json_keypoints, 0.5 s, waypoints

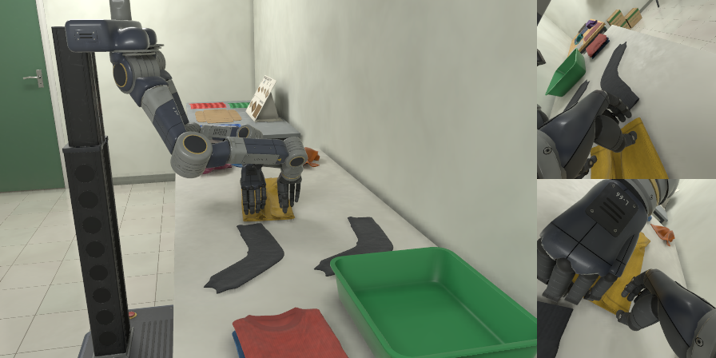R 497 -203 840, 0 0 -100, 10 99 0, 25, tips 15 27 124, 21 67 125, 4 67 125, -13 68 122, -28 70 109. L 383 -193 840, 0 0 -100, 10 100 0, 26, tips 15 -26 124, 21 -67 125, 4 -67 125, -13 -68 122, -28 -69 109. Base. Camera 212 -1543 1377, 16 94 -31, 98 -18 -1
{"right": {"points": [497.4, -202.9, 960.3, 494.7, -225.6, 840.3, 499.4, -180.4, 840.3], "thumb": [14.9, 26.6, 124.5], "index": [20.8, 67.1, 125.4], "middle": [3.9, 67.0, 125.2], "ring": [-12.7, 67.6, 121.6], "little": [-27.9, 69.6, 109.2]}, "left": {"points": [382.9, -193.1, 960.5, 385.2, -170.1, 840.5, 380.6, -216.3, 840.5], "thumb": [15.1, -25.9, 124.2], "index": [21.3, -67.4, 124.9], "middle": [4.2, -67.3, 124.7], "ring": [-12.7, -67.6, 121.9], "little": [-27.6, -69.5, 109.2]}, "base": [0.0, 0.0, 0.000]}

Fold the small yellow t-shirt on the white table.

{"right": {"points": [507.6, -202.5, 940.7, 499.2, -224.7, 820.9, 503.6, -179.6, 820.8], "thumb": [15.6, 25.9, 123.9], "index": [21.1, 67.9, 124.9], "ring": [-13.0, 67.6, 121.8]}, "left": {"points": [380.0, -190.7, 940.5, 388.6, -168.3, 820.7, 383.7, -213.9, 820.6], "thumb": [14.9, -26.4, 124.2], "index": [21.7, -67.2, 124.7], "middle": [4.2, -67.2, 124.8], "ring": [-12.7, -67.6, 121.8], "little": [-27.2, -69.4, 109.6]}, "base": [0.2, 0.0, 0.000]}
